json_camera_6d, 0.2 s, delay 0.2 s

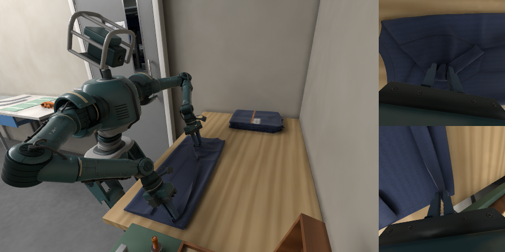R -56 317 696, 49 85 18, 78 -34 -52, 8. L 52 99 1144, 32 93 19, -61 35 -71, 27. Base. Camera 1402, -6 -91 -40
{"right": {"position": [-0.056, 0.317, 0.696], "rotation": [0.382, -0.400, 0.833, 0.780, -0.343, -0.523], "gripper": 0.008}, "left": {"position": [0.052, 0.099, 1.144], "rotation": [0.727, -0.108, -0.679, -0.610, 0.354, -0.709], "gripper": 0.027}, "base": [0.000, 0.000, 0.000]}

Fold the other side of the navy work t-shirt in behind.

{"right": {"position": [-0.057, 0.318, 0.698], "rotation": [0.381, -0.404, 0.831, 0.819, -0.270, -0.507], "gripper": 0.015}, "left": {"position": [0.050, 0.101, 1.146], "rotation": [0.735, -0.092, -0.672, -0.607, 0.352, -0.713], "gripper": 0.036}, "base": [0.000, 0.000, 0.000]}
